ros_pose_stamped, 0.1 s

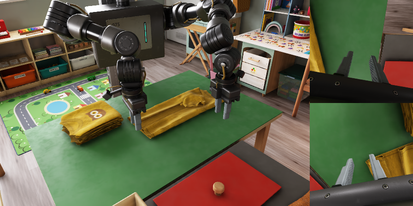R 597 -118 102, 0 1 -100, -100 -9 0, 36. L 658 198 102, 0 0 -100, 100 9 0, 38. Base. Camera 1310 -269 626, -81 26 -52, 33 94 -5
right_pose: {position: {x: 0.5968, y: -0.1180, z: 0.1023}, orientation: {x: -0.737, y: 0.676, z: 0.003, w: 0.001}}
right_gripper: {position: 0.0363}
left_pose: {position: {x: 0.6579, y: 0.1977, z: 0.1021}, orientation: {x: -0.675, y: -0.737, z: -0.001, w: 0.002}}
left_gripper: {position: 0.0382}
base: {forward: 0.0000, left: 0.0000, turn_left: 0.000}

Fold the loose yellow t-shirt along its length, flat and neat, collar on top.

right_pose: {position: {x: 0.5912, y: -0.1152, z: 0.1031}, orientation: {x: -0.754, y: 0.657, z: -0.001, w: 0.001}}
left_pose: {position: {x: 0.6558, y: 0.1897, z: 0.1027}, orientation: {x: -0.689, y: -0.725, z: -0.001, w: 0.002}}
left_gripper: {position: 0.0362}
